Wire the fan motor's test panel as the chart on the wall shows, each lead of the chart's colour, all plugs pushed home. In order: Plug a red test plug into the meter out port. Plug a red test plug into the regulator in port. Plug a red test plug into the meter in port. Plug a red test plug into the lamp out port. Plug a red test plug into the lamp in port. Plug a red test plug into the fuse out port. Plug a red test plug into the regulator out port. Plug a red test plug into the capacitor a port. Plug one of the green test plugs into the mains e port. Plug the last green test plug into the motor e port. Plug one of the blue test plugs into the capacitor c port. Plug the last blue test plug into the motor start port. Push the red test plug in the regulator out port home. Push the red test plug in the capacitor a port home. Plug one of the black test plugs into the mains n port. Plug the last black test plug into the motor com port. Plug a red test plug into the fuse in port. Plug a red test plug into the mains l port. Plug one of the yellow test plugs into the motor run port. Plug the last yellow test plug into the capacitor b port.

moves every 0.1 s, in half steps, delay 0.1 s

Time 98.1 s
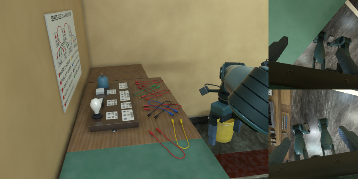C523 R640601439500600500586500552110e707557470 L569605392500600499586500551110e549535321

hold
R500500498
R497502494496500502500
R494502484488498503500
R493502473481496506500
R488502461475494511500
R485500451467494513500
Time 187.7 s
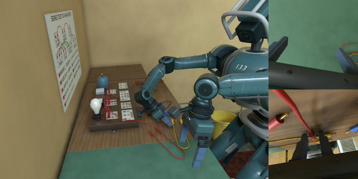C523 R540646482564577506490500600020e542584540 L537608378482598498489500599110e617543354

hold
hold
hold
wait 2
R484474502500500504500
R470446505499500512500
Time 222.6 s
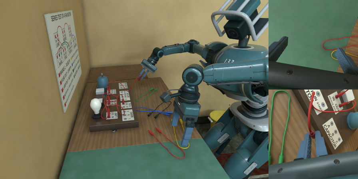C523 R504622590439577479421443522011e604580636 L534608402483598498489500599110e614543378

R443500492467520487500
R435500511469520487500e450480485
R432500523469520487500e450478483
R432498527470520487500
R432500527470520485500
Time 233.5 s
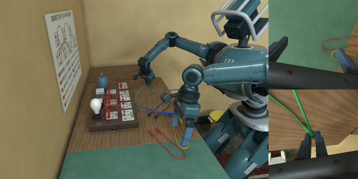C523 R518630582511586550431470566011e559559608 L534608402483598498489500599110e614543378

R472468426494512537500
R472464426492512537500
R472464428490512537500
R475462430490512535500e491474471
R475460432487512533500
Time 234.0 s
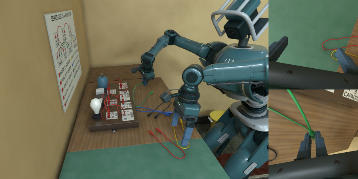C523 R511621563487589544452455576011e556555602 L534608402483598498489500599110e614543378

R475460430487512533500
R474466428485512534500
R474482424483512534500
R474498422481512534500
R474520426481510532500e478504460
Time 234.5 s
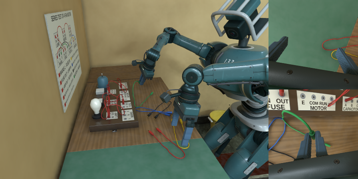C523 R504613545465587536475455586011e553550593 L534608402482598498489500599110e614543378

R475532430481510532500e478510460
R473536432479510532500e478516462
R469534431477510531500
R461522432475508529500
R453512433475508529500
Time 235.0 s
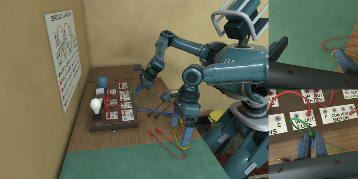C523 R497621527445580525496467594011e547554582 L534608402483598498489500599110e614543378

R449502435475508529500
R447496437473508529500
R445498439471508527500e486522463
R448506447472506525500e489522469
R464522464480504520500
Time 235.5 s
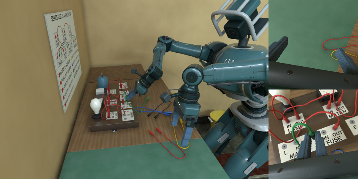C523 R483622510428568512509491599011e543560573 L534608402482598498489500599110e614543378

R482536484487502513500
R496528496
hold
hold
hold
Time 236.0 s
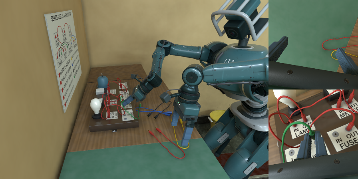C523 R480627506423563508510500599011e541566569 L534608402483598498489500599110e614543378

hold
R502510502
R504518504
R502522504
R500518502
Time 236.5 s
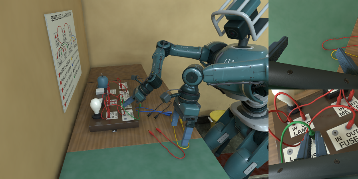C523 R480629507423563508510500599011e541567570 L534608402483598498489500599110e614543378

hold
R500504500
hold
hold
hold
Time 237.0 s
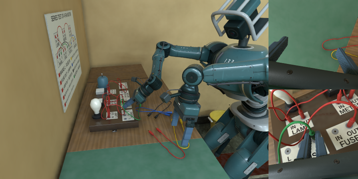C523 R480631507423563508510500599011e540568570 L534608402482598498489500599110e614543378

R500502500
R500504500
R500508500
R500510500
R500510500
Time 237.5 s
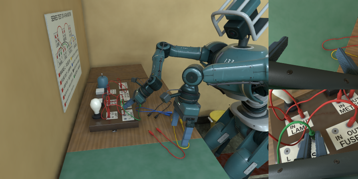C523 R480632507423563508510500599011e540569570 L534608402483598498489500599110e614543378

R502510500
hold
hold
R500506500
hold
hold
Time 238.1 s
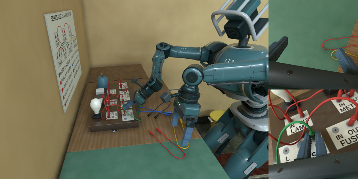C523 R480633507423563508510500599011e540570569 L534608402482598498489500599110e614543378

R502514500
R502524500
R502534500e497512492
R500534500
R500534500
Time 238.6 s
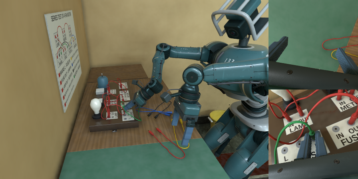C523 R480635507422562508511500599011e540571569 L535608402482598498489500599110e614542378

R502528500
R502530500
R502528500
R502518500
R502508502
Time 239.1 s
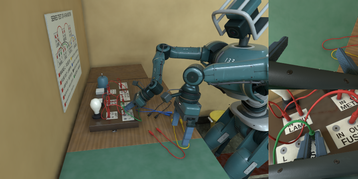C523 R480636507421561509511500599011e540571568 L535608402482598498489500599110e614542378

R502502500
R502496500
hold
hold
hold
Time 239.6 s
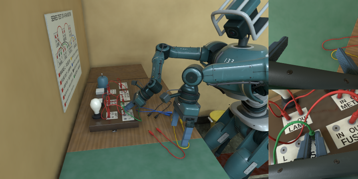C523 R480636507423563508510500599011e540571569 L534608402483598498489500599110e614542378

R502496500500500500517
hold
hold
hold
hold
hold
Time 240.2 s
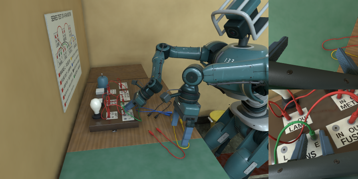C523 R481636507423564508510500599028e540570569 L534608402482598498489500599110e614542378

hold
hold
R524480498
R546462495502500500500e507466505
R550458495512496495500
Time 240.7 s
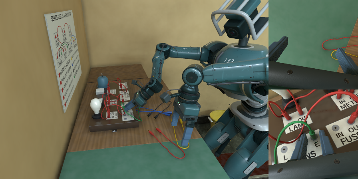C523 R482634507423564508510500599028e540570569 L534608402483598498489500599110e614542378

R540470498523494488500
R526480499529492485500
R518488502532490483500
R515490505534490480500
R515492507532490479500
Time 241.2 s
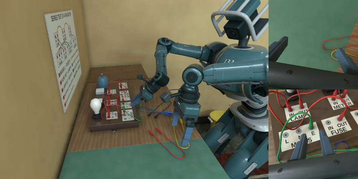C523 R491627507429568516503480598028e541561566 L534608402482598498489500599110e614543378

R515494509532488479500
R513494511530488477500
R511496513530488477500
R512496515530488477500e502486482
R512498515530486475500e502488482
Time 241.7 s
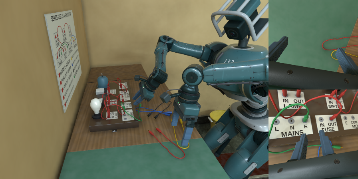C523 R495625509441575529486455588028e542558562 L534608402483598498489500599110e614543378

R510498515528486475500e502492484
R508504517525486473500
R508502517525486473500
R508502517525486471500
R506504517523486471500
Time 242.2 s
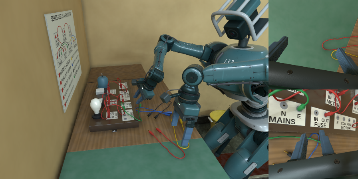C523 R497625513454578541463441572028e542556558 L534608402483598498489500599110e614543378

R506504517523486471500
R506504516521486470500
R504504516521486470500
R504504518519486470500
R504506518519486468500
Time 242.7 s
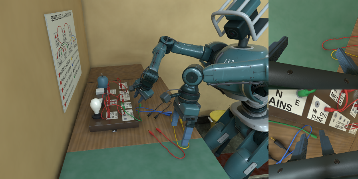C523 R499626517469579552439441553028e542558555 L534608402482598498489500599110e614543378

R504506518517486466500
R506506517517486466500e499510486
R504504518515486466500e498508484
R504504518515486466500
R504506518512486465500
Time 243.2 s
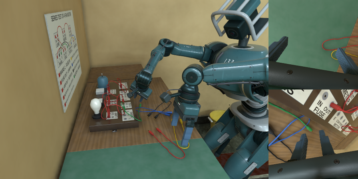C523 R500627522485578561418456536028e541561551 L534608402482598498489500599110e614542378

R504508516512486465500
R504506516510486465500
R506508516510488465500
R504510516508488465500
R503518512507490467500
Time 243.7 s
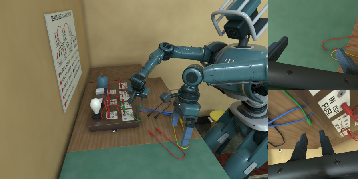C523 R501629526502573568404482521028e541567548 L534608402483598498489500599110e614542378

R503520506503492474500
R502514502503494486500
hold
hold
R500500500500500500500
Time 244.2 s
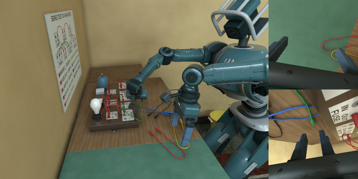C523 R501632528511570571401500515028e541572545 L534608402482598498489500599110e614542378

hold
R500502504500498500500
R508510519500486500500
R512520537500472500500e495474553
R511530543500466500500
R504536540500466500500
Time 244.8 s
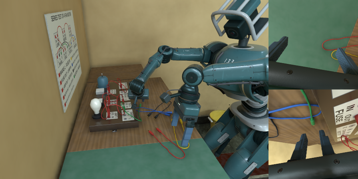C523 R503634532504569572400500505028e540569550 L534608402483598498489500599110e614543378

R497542530500472500500
R494544521500480500500
R495538511500490500500
R499530506
R500516504
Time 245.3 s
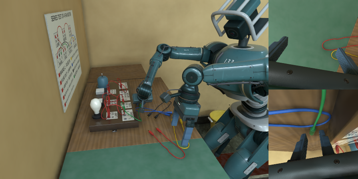C523 R503645539488569571401500483028e539570558 L534608402482598498489500599110e614543378

hold
R500502502500500500472
hold
hold
hold
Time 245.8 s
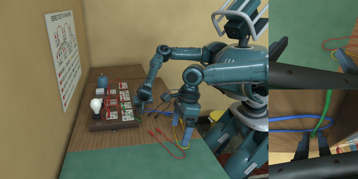C523 R503646539488569571401500483015e539571558 L534608402482598498489500599110e614543378

hold
hold
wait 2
R496480500496500504500
R494460501491502509500
R492456503482506516500e508456537
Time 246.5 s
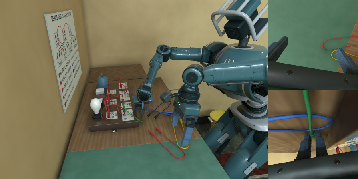C523 R503645539487570571401499483011e539570559 L534608402483598498489500599110e614543378

R490470505474508521500
R484478506470510525500
R483482506470510523500
R481484506470510521500
R481484506468510521500
